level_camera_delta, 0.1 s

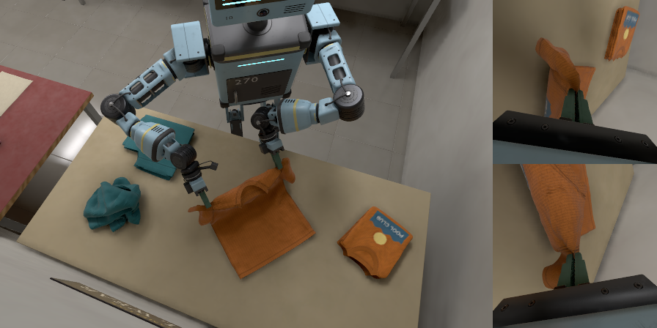R -177 1067 376, 32 75 -57, 37 -66 -66, 3. L 99 1069 536, 32 75 -57, 38 -66 -65, 3. Base. Camera 1239, -3 89 45, 100 3 0

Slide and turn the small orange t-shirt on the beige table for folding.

R489520518501500501497 L489520518502500501498 B500500500
